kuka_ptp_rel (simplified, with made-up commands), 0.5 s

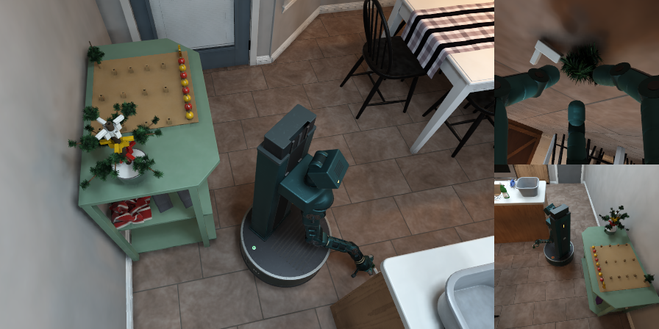R joints -33 5 65 -50 -33 -67, 469 231 76, 33 47 -82, -83 55 -2, 37, tips 0 -27 152, 23 13 153, -23 13 153. Torso joints 88. Base. Camera 243 -681 2048, -34 41 -85, 75 66 2

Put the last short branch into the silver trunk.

PTP_REL {A1 5.29, A2 1.77, A3 -6.38, A4 10.12, A5 8.62, A6 -1.36}
GRIP(37.9)
